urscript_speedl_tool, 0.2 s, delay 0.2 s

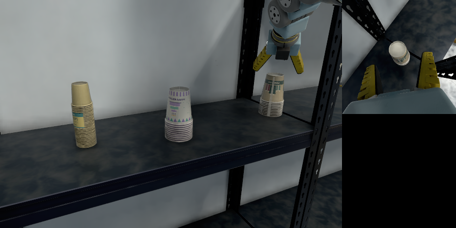R 322 158 811, 20 77 61, 95 0 -30, 92. Camera 316, 0 35 94, 100 0 0

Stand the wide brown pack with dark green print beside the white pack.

speedl(in_tool([-0.010, 0.001, 0.151, 0.00, 0.00, 0.00]), a=5)
rq_move(0)
